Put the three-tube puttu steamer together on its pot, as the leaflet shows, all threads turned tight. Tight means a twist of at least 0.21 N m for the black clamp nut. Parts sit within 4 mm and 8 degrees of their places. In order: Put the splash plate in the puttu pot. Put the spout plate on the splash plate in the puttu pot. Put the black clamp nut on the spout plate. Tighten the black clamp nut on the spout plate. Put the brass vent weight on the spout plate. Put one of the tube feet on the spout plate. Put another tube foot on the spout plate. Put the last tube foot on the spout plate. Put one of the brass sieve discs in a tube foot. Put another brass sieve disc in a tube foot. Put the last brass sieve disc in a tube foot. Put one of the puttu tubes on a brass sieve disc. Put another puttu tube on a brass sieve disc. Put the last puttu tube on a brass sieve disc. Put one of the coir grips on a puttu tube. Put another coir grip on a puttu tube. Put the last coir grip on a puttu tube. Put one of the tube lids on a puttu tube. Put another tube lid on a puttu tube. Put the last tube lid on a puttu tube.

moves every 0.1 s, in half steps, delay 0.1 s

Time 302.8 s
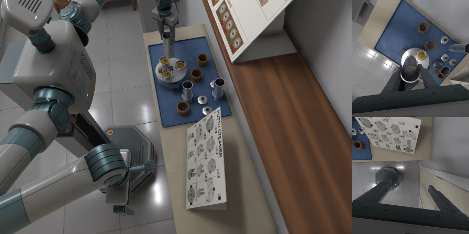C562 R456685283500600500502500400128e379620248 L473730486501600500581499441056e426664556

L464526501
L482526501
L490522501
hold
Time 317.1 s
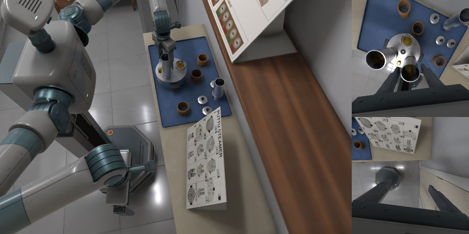C562 R456685283500600500502500400128e379620248 L474743461500600499566500425073e448667542

hold
L498474502
L498448502
L502422502
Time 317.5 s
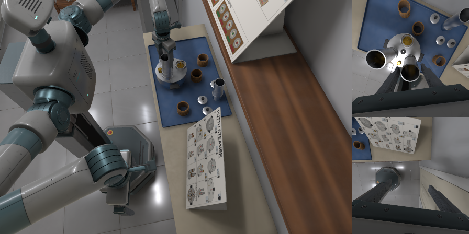C562 R456685283500600500502500400128e379620248 L474741461500600500566500425073e448666542

L510416499
L531434491
L556460484e530474467
L589488475
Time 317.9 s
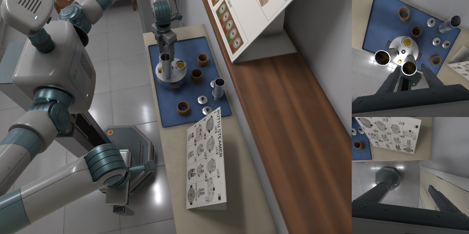C562 R456685283500600500502500400128e379620248 L478730460500600500566500425073e449660540

L613508468
L626524464
L632536461
L634542462e567520420
